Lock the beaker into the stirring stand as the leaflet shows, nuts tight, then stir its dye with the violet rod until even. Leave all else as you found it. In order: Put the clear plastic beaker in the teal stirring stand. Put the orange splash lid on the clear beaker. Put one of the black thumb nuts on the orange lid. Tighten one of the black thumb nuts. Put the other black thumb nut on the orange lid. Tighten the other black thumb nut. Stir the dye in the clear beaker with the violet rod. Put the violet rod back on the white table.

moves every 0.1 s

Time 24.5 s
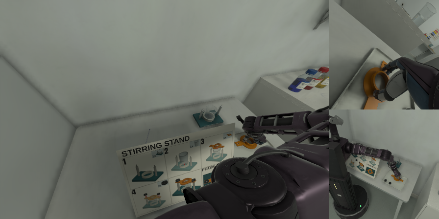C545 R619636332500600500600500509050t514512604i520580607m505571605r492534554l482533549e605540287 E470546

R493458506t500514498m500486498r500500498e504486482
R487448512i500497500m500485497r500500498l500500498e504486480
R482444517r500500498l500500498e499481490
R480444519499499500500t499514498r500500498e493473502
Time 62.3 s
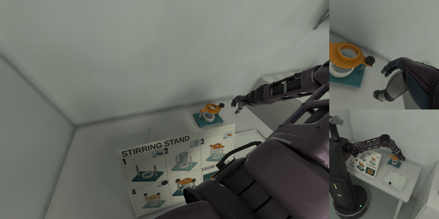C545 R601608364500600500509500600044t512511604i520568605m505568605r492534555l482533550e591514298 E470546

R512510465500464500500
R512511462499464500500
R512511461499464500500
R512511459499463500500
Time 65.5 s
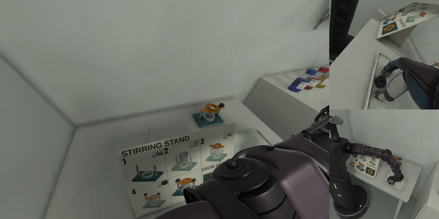C545 R618638302500600500400500509044t512511604i520568605m505568605r492534555l482533550e604542290 E470546

hold
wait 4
R498499499
hold
R499499500499500500500
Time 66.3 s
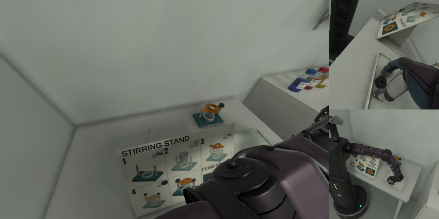C545 R618638302500600500400500510044t512511604i520568605m505568605r492534555l482533550e604541290 E470546

hold
hold
Rt500506500i500495500m500495500
hold
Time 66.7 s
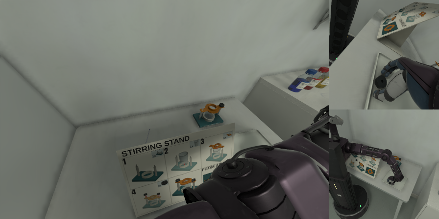C545 R618638302500600500400500510042t512512604i520567606m505567605r492534555l482533550e604542291 E470546

Ri500495500m500495500
Rt500504500i500495500m500495500
Rt500504500i500494500m500495500
Ri500494500m500495500
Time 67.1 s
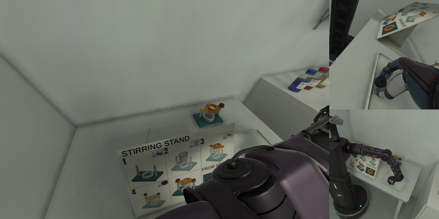C545 R618638302500600500400500510029t513518604i520560606m505560605r492534555l482533550e604542291 E470546

Rt500504500i500494500m500495500
Rt500504500i500494500m500495500
Rt500499500i500499500m500497500
Rt501505499i500497499m500498499
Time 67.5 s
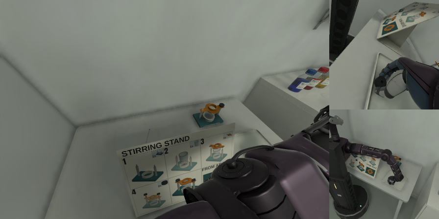C545 R618638302500600500400500510024t512519605i520556606m505556606r492534555l482533550e604542291 E470546

Rt501511497i499496498m500497498r500501498l501500498
Rt501515497i499494498m500496498r500500497
R498493500t501513497m500495498
R498481500i499493498r500500498l501500498
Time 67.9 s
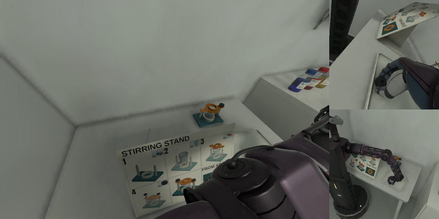C545 R618637302500600499400500509022t512521604i520556605m505556605r492534553l482533548e604541290 E470546

R494476507500499500500m500494498r500500498
R486481518500497500500r500500498l500500498
R484490521500497500500
R490495513500498500500r500500498l500500498
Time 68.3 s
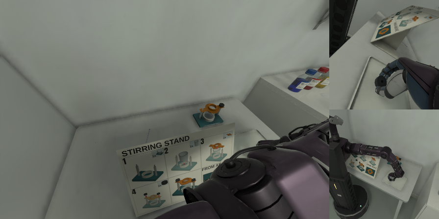C545 R614630307500600500400500507022t512521604i520556605m505555605r492534551l482533546e603534289 E470546

R497498504
hold
Rr500501498l500501498
R498499500
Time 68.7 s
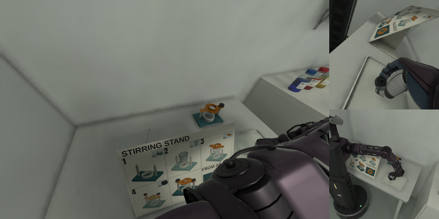C545 R614630308500600500400500506022t512521604i520556605m505555605r492534549l482533545e603533289 E470546

R498495500e501497499
R499487500e501489499
R499478500e501481500
R499473500r500501499l500501499e500476500
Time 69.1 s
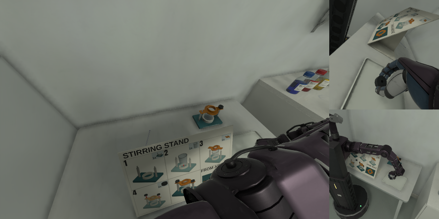C545 R614630308500600500400500506022t512521604i520556605m505555605r492534548l482534543e603534288 E470546

R498470500e500473500
R498471500e500475500
R499475500e500478501
R499483500e500485503
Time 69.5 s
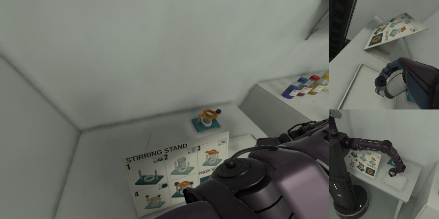C545 R614628308500600500400500506022t512521604i520556605m505555605r492535547l482535542e603532288 E470546

hold
hold
hold
hold
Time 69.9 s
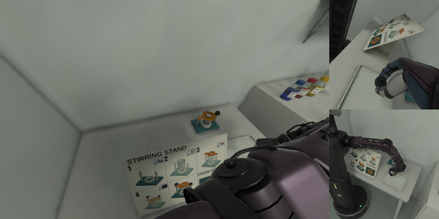C545 R613630308500600500400500506022t512521604i520556605m505555605r492535547l482535542e603533288 E470546

hold
B499499504
B498495517
B496489535
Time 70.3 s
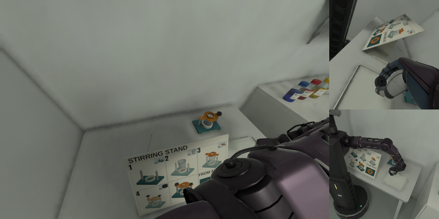C545 R614629308500600500400500506022t512521604i520556605m505555605r492535547l482535542e604533287 E470546

B494484552
B493481562
B493479567
B493480564
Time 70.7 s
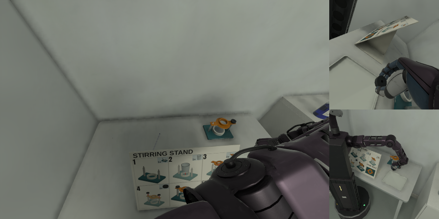C545 R613629308500600500400500506022t512521604i520556605m505555605r492535547l482535542e604533286 E470546

B493483555
B495488539
B498494521
hold
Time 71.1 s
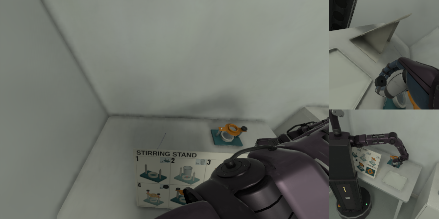C545 R613630308500600500400500506022t512521604i520556605m505555605r492535547l482535542e603533288 E470546

hold
hold
hold
R494492511500498500500
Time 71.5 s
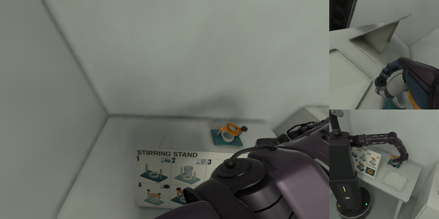C545 R613629309500600500400500506022t512521604i520556605m505555605r492535547l482535542e603533288 E470546

R487483523500496500500
R479480535500494500500
R473483542500492500500
R469488547500492500500
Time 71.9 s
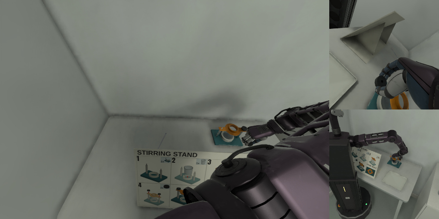C545 R605622323500600500400500496022t512521604i520556605m505555605r492535547l482535542e602530290 E470546

R468491547500492500500
R467494548500492500500
R468495547501492500500
R470497542501494500500
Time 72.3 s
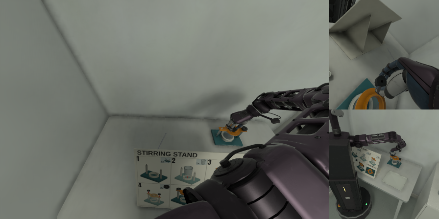C545 R592620342500600499401500485022t512521604i520556605m505555605r492535547l482535542e599536297 E470546

R473498535501495500500
R483499521t502513497r499501500
hold
hold
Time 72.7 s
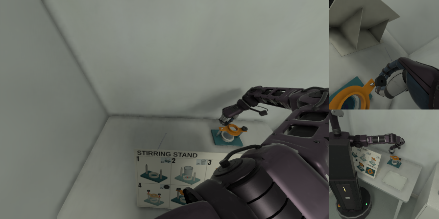C545 R586620349500600500402500481022t513521604i520556605m505555605r491536547l482535542e598543301 E470546

R499499499
hold
R498504499
R497514498
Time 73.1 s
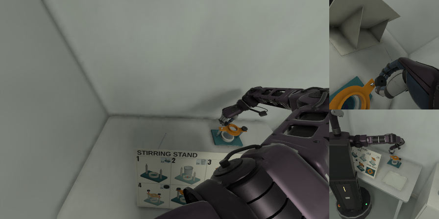C545 R586621349500600500402500482022t513521604i520556605m505555605r491536547l482535542e598543301 E470546

R496518497500499501500
R497515498
R498510499500500500500
R498508499
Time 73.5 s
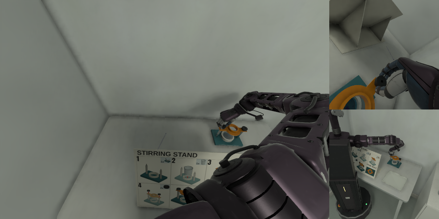C545 R585627349500600500402500481022t513521604i520556605m505555605r491536547l482535542e598547302 E470546

R499505499
hold
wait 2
R499501499
R499502499500502500500
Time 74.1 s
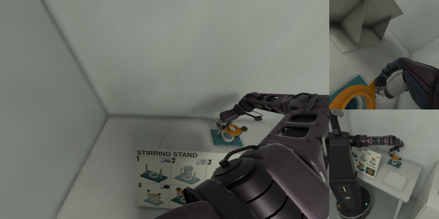C545 R585628349500600500402500481022t513521604i520556605m505555605r491536547l482535542e598548302 E470546

R499502500500514500500
R499500500500526500500
R499499500500533500500
R499500500500534500500
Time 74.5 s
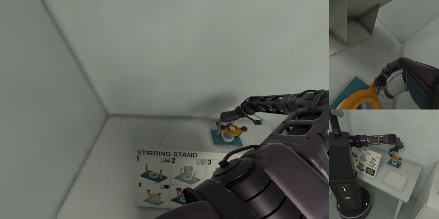C545 R585629349500600500401500511022t513521604i520556605m505555605r491536547l482535542e599542300 E470546

R499500500500535500500
R500499500500533500500
R500499499500521500500
hold
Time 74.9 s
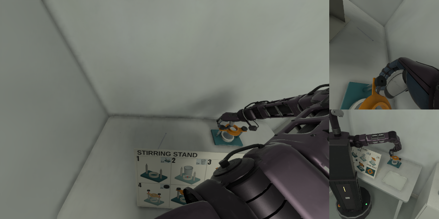C545 R585629349499600500414500551022t512521604i520556605m506556605r491536547l482535542e599535297 E470546

R499500500
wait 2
Rt501506499i500496499m500497499
Rt499500500i500499500m500499500
Rt500498500i500502500m500502500
Rt500496500i500504500m500504500
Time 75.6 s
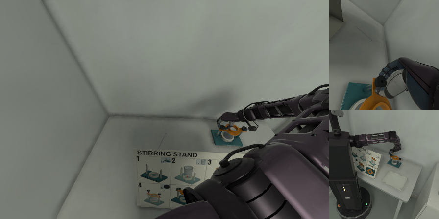C545 R585629349499600500414500552025t512519605i521557605m506556606r491536547l482535542e599535297 E470546

Rt500490500i500511500m500512500r500500501l500500501
Rt500490500i500511500m500512500r501497503l500498504
Rt500494500m500508500r500499504l500499503
Rr500499503l501498503
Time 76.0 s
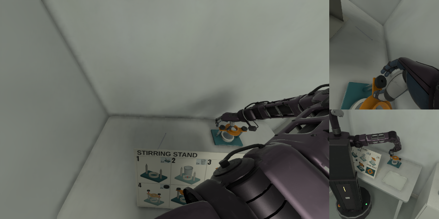C545 R585629349499600500414500552046t512510605i520568605m506568605r492534550l481533545e599535297 E470546

Rr500501504l501500504
hold
R496499501
R491500504r500500502l500500501
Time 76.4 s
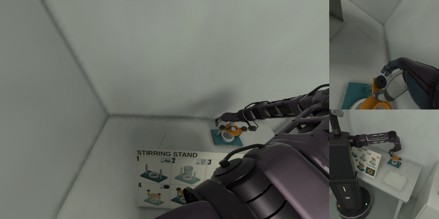C545 R585629349499600500414500552046t512510605i520569605m506569605r492535553l482533549e599535297 E470546

R486500502
R483500496
R480500495r500499501l500500501
R478499502t503505500
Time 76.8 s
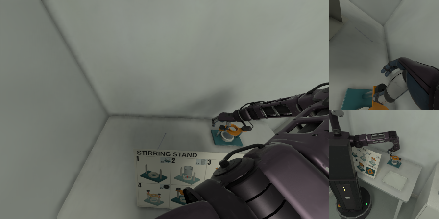C545 R579629349500600500414500552052t511505604i520569605m506569605r492535555l482533550e599534297 E470546

R480499512t503507500
R487500521t501509500
R499500523t498509500
R514500518t495506500
